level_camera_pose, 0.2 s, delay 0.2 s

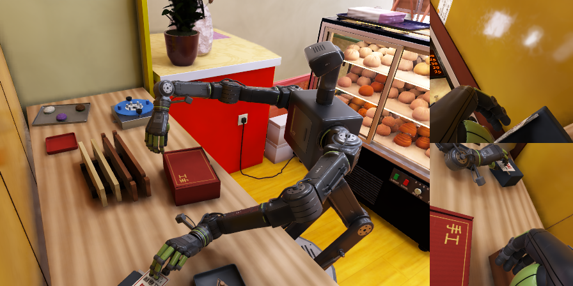R -183 645 1010, 1 100 4, -16 4 -99, 35, tips 15 22 124, 21 72 125, 4 72 125, -13 73 121, -27 74 109. L -130 734 516, -51 47 -72, 28 88 38, 22, tips 15 -29 125, 24 -65 126, 6 -65 126, -10 -40 66, -21 -39 59. Base. Camera 820, 1 52 85, 100 -3 0
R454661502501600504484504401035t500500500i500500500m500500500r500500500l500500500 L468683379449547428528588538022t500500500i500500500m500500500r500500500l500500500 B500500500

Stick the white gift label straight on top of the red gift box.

L467683379449547428528588538003t500490500i500510500m500510500r500499499l501500500
